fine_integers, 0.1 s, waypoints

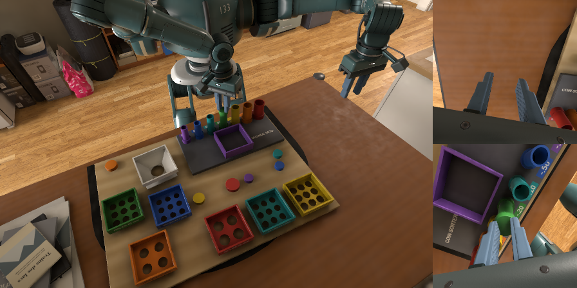R 315 3 130, 1 1 -100, -64 -77 -1, 17. L 422 369 197, 1 1 -100, 10 -100 -1, 33. Base. Camera 913 -119 683, -63 9 -77, 21 98 -5
31476,267,13022,-29439,10720,-83,1663,42220,36867,19730,-31315,-1500,-135,3264,0,0,0

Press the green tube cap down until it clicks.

31389,172,12115,-29440,10702,308,1662,42413,36815,19650,-31319,-1502,-95,3264,72,39,-1
